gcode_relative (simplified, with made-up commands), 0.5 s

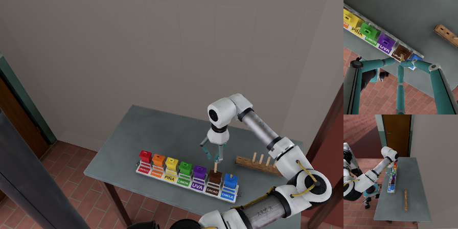R 435 -365 226, 1 3 -100, -37 -93 -3, 9, tips 0 -22 200, 5 3 199, -5 2 198. Base. Camera -189 -214 1131, 71 2 -70, -6 -99 -8

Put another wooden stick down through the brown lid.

G91 G1 X0.1 Y-0.1 Z-45.0 A0.0 B0.0 C0.0 S11.5
